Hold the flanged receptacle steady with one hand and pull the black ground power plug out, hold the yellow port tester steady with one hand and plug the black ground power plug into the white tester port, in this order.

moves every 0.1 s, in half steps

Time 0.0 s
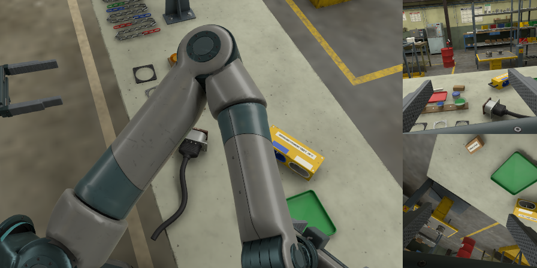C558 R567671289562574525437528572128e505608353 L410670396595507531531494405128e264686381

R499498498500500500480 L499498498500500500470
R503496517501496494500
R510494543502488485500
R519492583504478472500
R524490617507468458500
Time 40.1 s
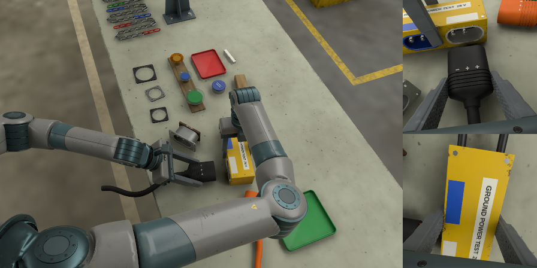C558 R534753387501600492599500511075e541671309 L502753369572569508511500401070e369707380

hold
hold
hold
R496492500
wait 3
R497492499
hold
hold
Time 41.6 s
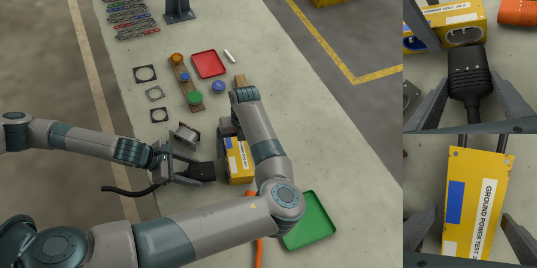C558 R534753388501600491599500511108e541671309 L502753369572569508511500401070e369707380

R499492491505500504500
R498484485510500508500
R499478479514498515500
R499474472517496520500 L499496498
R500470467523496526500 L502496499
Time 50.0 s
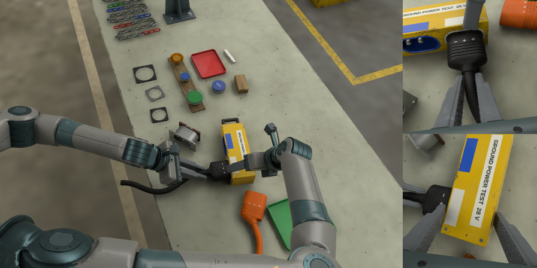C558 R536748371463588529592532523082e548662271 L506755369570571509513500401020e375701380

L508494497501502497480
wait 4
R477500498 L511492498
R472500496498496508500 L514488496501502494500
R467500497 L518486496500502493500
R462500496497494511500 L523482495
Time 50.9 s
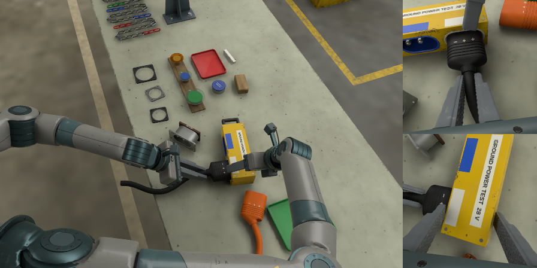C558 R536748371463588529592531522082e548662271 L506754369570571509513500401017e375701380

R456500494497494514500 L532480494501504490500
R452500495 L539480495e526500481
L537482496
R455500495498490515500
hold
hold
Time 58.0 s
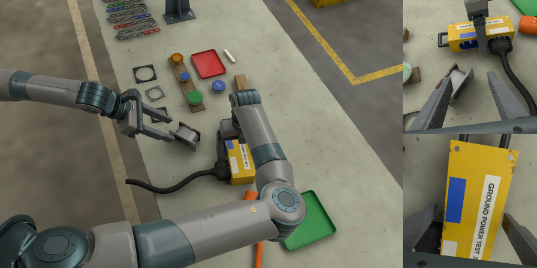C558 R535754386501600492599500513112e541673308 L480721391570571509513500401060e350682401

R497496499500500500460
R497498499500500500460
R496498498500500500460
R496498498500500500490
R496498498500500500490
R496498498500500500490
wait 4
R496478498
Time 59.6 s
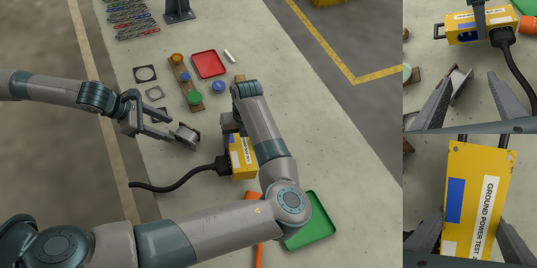C558 R535742386502600492599499513075e542668306 L480721391570571509513500401060e350682401

R521360499498490501500e506446510
R539370499498482504500e505448511
R561394500498470504500e502460511
R579420498498462504500e501468509
R589446499497458502500e497480511
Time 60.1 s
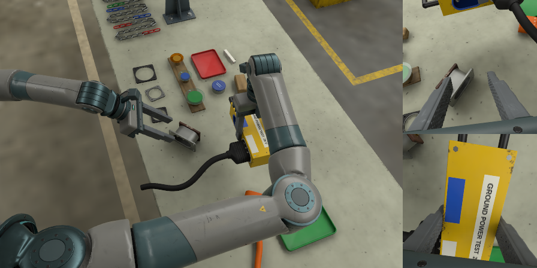C558 R544719387503600493596499528075e544659306 L480722391570571509513500401060e350682401

R593464498498456501500e498480515
R594478500498456501500
R593490498498456501500
R593502498496456500500
R592516499496456500500
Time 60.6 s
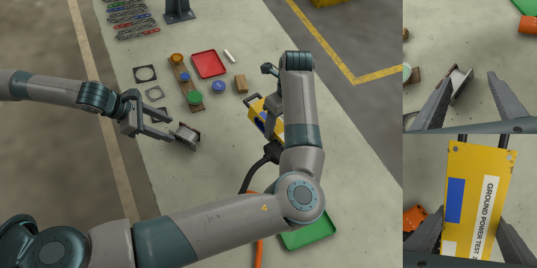C558 R565717387505600495582499558075e544656307 L480722391570571509513500401060e350682401

R587540500497458499500
R576564497497464499500
R556590496497474499500
R533604496494484499500
R516608495494492499500
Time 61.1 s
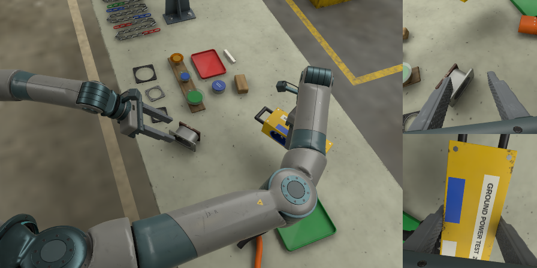C558 R580732388506600497565499576075e542661311 L481722391570571509513500401060e350682401

R504602495e476546541
R497586495e478540537
R494570494e480534532
R495550496e481528531
R495532496e485520528
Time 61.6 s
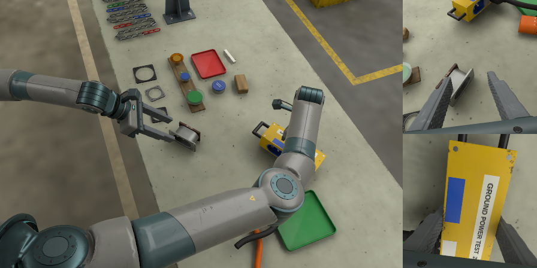C558 R581751388506600495564500577075e539669314 L480722391570571509513500401060e350682401

R495514496e489510521
Re492506517
R495494496
hold
hold
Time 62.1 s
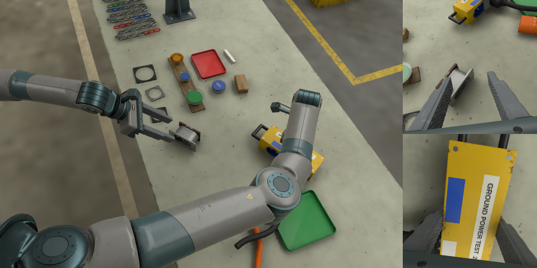C558 R581754388507600494564500577075e538670315 L480722391570571509513500401060e350682401

R497502495500500500533
hold
hold
R497500499
R496490500
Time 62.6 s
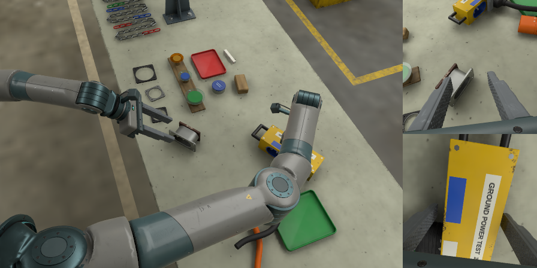C558 R581755387506600494564500577108e538671316 L480722391570571509513500401060e350682401

R496478500
R494456499
R493436500
R492412503
R490394504e509454499
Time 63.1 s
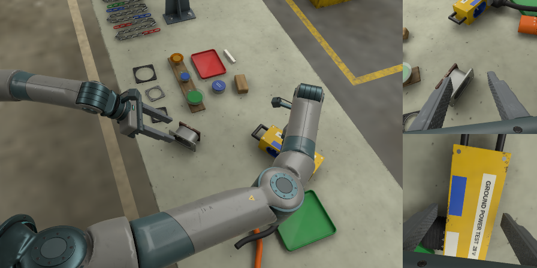C558 R580746388507600494564500577108e540667314 L480722391570571509513500401060e350682401

R490394504
R492404503
R493424500
R494442499
R494462499
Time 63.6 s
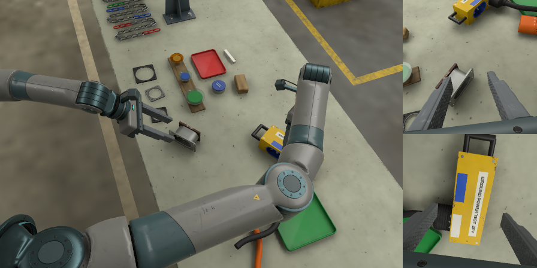C558 R579728389507600495564500577108e542659313 L480722391570571509513500401060e350682401

hold
hold
hold
hold
hold
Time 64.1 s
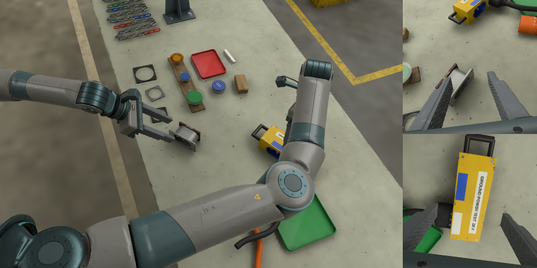C558 R579726389506600494564500577108e542659313 L480722391570571509513500401060e350682401

hold
hold
hold
hold
hold
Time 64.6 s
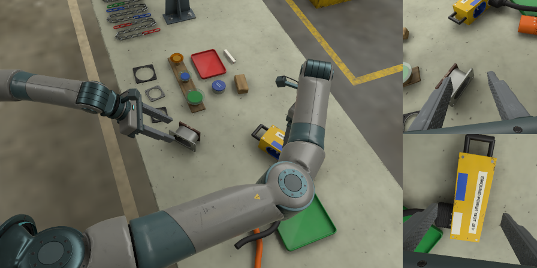C558 R579726389506600494564500577108e542659313 L480722391570571509513500401060e350682401

done
